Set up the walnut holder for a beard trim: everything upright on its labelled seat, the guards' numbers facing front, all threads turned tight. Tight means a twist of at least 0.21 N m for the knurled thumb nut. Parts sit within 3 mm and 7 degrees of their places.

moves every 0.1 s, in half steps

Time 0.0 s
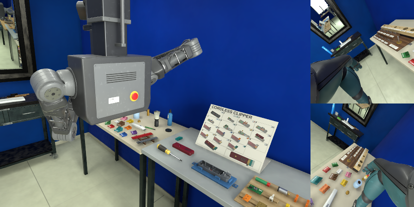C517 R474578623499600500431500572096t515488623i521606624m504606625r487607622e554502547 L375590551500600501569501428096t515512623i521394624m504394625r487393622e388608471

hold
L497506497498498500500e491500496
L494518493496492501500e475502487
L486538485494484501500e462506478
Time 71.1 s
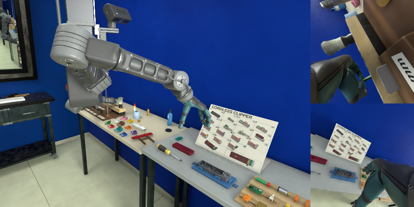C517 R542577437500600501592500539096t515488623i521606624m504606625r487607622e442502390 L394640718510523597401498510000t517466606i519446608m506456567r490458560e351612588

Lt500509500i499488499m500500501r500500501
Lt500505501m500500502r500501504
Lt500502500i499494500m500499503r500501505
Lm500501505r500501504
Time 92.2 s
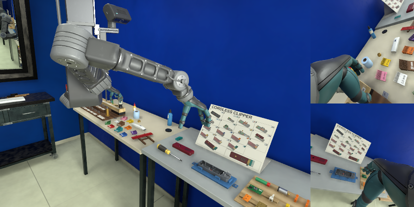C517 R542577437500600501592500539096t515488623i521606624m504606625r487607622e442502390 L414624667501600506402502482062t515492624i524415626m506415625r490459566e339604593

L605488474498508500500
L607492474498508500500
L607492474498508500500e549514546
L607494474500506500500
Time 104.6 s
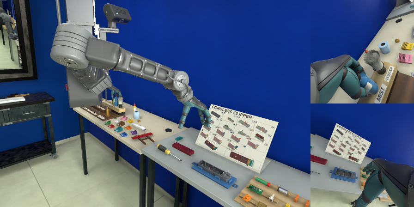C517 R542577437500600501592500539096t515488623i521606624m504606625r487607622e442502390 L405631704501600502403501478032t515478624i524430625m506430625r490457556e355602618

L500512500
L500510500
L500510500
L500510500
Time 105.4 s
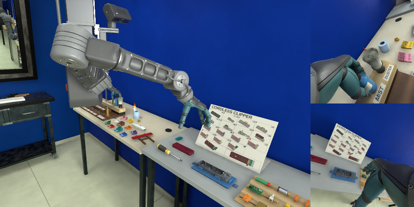C517 R542577437500600501592500539096t515488623i521606624m504606625r487607622e442502390 L405633704501600502403501478032t515478624i524430625m506430625r490457556e356603617

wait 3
L498500500t501485497i499508499m500508498
Lt500496499i500502499m500502499
Lt500501500i500499500m500499500
Lt500503500i500497500m500497500
Lt500505500i500495500m500494500
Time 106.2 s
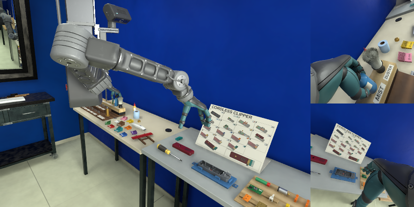C517 R542577437500600501592500539096t515488623i521606624m504606625r487607622e442502390 L405633704501600502403501478038t514480624i524427625m506427625r490457556e356603617

Lt500518500i500481500m500481500r500502505
Lt500518500i500481500m500481500r500503506
Lr500502507
Lr500500505
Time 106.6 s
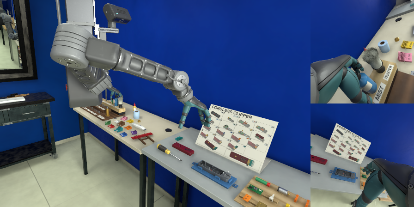C517 R542577437500600501592500539096t515488623i521606624m504606625r487607622e442502390 L405633704501600502403501478075t514498624i524408625m506408625r490460563e356603617

Lr500500504
hold
Lt501500500
L500498500
L500492500
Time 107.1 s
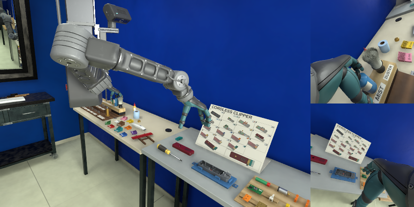C517 R542577437500600501592500539096t515488623i521606624m504606625r487607622e442502390 L405633704501600502403501478076t515499624i524408625m506407625r490460566e356603617

L500482500
L500468500
L500454500
L500446500
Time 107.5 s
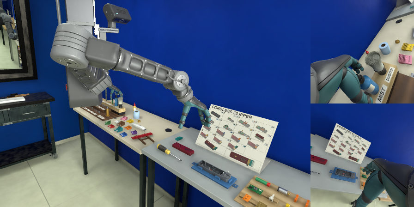C517 R542577437500600501592500539096t515488623i521606624m504606625r487607622e442502390 L405627704501600503403501478076t515499624i524408625m506407625r490460566e355601619

L502446500
L505444497
L513446493500502500500
L533450482500506500500
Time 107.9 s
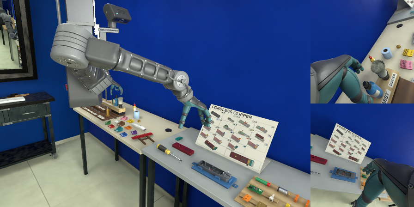C517 R542577437500600501592500539096t515488623i521606624m504606625r487607622e442502390 L406615703501600503402501478076t515499624i524408625m506407625r490460566e354599622

L555460471498510500500
L577476458498514500500
L589492449498516500500
L594502446498516500500
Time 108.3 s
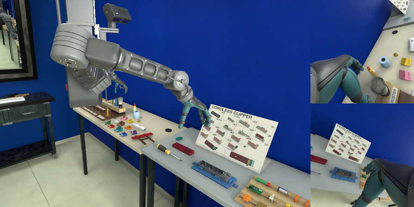C517 R542577437500600501592500539096t515488623i521606624m504606625r487607622e442502390 L420610695500600502401501487076t515499624i524408625m506407625r490460566e357599624

L594510446498516500500
L591524449498516500500
L583540452498516500500
L574560456500514498500
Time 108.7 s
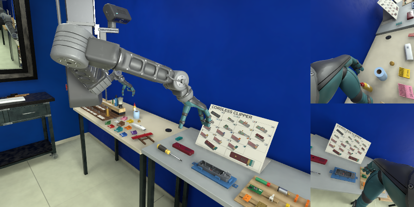C517 R542577437500600501592500539096t515488623i521606624m504606625r487607622e442502390 L439614684499600501400499498077t515499624i524408625m506407625r490460566e363601624

L567574462500512498500
L563584463498512498500
L560586466498510500500
L551582470500508500500
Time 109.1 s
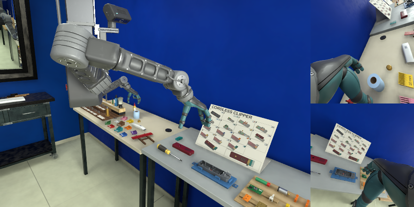C517 R542577437500600501592500539096t515488623i521606624m504606625r487607622e442502390 L453631677500600500400500507077t515499624i524408625m506407625r490460566e368605621

L540574477500508500500
L524554486
L511534493
hold
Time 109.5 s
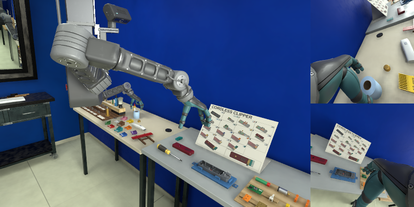C517 R542577437500600501592500539096t515488623i521606624m504606625r487607622e442502390 L459643673499600500401499510077t515499624i524408625m506407625r490460566e371607619

L500504500
hold
hold
L500508502502500498500
L498520502
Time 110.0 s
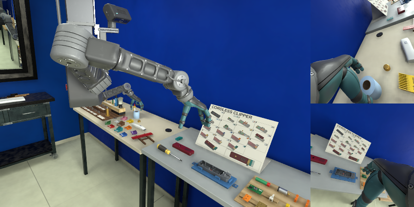C517 R542577437500600501592500539096t515488623i521606624m504606625r487607622e442502390 L459644673500600500401500510077t515499624i524408625m506407625r490460566e371607618

L498532502e506508488
L498536500
L500532500
L500524500
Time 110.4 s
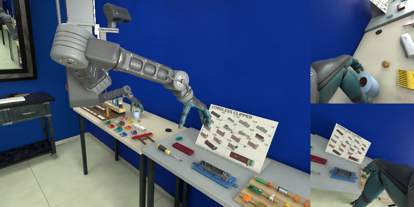C517 R542577437500600501592500539096t515488623i521606624m504606625r487607622e442502390 L459650674501600500401501510077t515499624i524408625m506407625r490460566e372609617

L500514500
hold
hold
hold
Lt500486500i500512500m500512500
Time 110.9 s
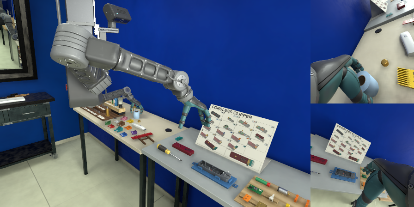C517 R542577437500600501592500539096t515488623i521606624m504606625r487607622e442502390 L459652674501600500401500510077t515499624i524408625m506407625r490460566e372609616

hold
Lt500487500i500511500m500512500
Lt500499500i499500500m500501500
Lt500496500i499501500m500502499r500500499
Lt500492500i499503500m500503499r500500497
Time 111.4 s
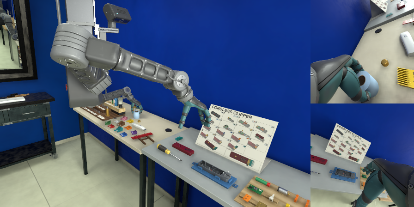C517 R542577437500600501592500539096t515488623i521606624m504606625r487607622e442502390 L459652674501600500401500510054t515487624i523418626m506419625r490460566e372609616

hold
L500498502t500492499i500505499m500505499r500500497
Lt500492499m500506499r500500497
Li500505499
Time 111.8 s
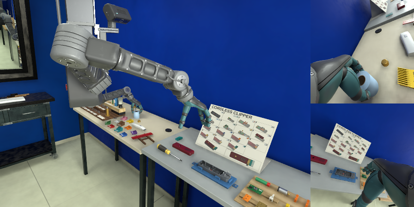C517 R542577437500600501592500539096t515488623i521606624m504606625r487607622e442502390 L459652674500600500401500510050t515486624i524420625m506420625r490460562e372609616

Lt501491499i500504500r500500497
hold
L500498500r500499497
hold
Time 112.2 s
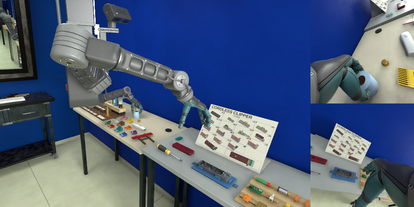C517 R542577437500600501592500539096t515488623i521606624m504606625r487607622e442502390 L459652674501600500401500510049t515485624i524420625m506420625r490459558e372609616

L500494500
L500488500r500499499
L494470499
L485448499
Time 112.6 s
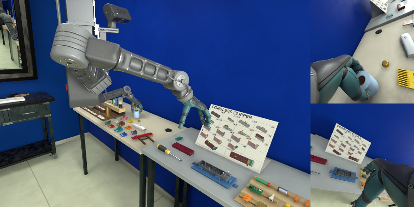C517 R542577437500600501592500539096t515488623i521606624m504606625r487607622e442502390 L458649674501600501401501510049t515485624i524420625m506420625r490458556e371608617

L469428501500500502500r500499499
L455416500501502506500
L442408499500500508500
L438406498499500506500e468482511
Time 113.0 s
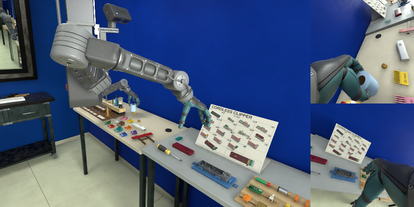C517 R542577437500600501592500539096t515488623i521606624m504606625r487607622e442502390 L450632674498600501401497511049t515485624i524421625m506421625r490457556e364605619

L436404500499500506500
L436404498499500506500
L432408499500500508500
L428416500500500508500
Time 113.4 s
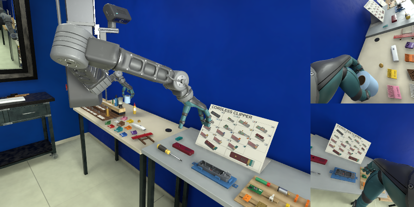C517 R542577437500600501592500539096t515488623i521606624m504606625r487607622e442502390 L436613673493600502401493510049t515485624i524421625m506421625r490457556e358601622

L418432500498500511500e448460514
L405454499498500511500e423448503
L399484498498500511500e414450485
L403518497500500510500e425468466
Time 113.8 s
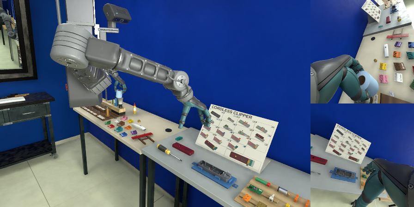C517 R541577437500600501592500539096t515488623i521606624m504606625r487607622e442502390 L417603673487599502401486510049t515485624i524421625m506421625r490457556e344592622

L409548498500500510500e444492451
L416570499500500510500
L428578498500500508500
L442578499499500506500
